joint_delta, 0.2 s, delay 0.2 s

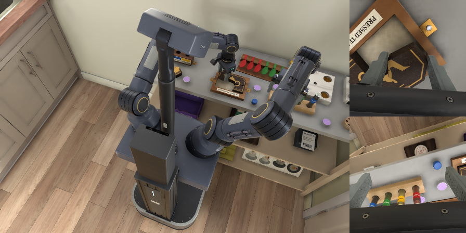R joints -10 -15 -24 100 -25 88 -2, 283 -400 1159, 0 0 -100, 19 98 0, 110. L joints -12 70 54 72 -63 84 28, 466 -119 965, 0 0 -100, 70 71 0, 57. Torso joints 537. Base. Camera -478 -198 2045, 48 18 -86, 36 -93 1

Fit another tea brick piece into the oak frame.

L506515486504490478499494 B500500500
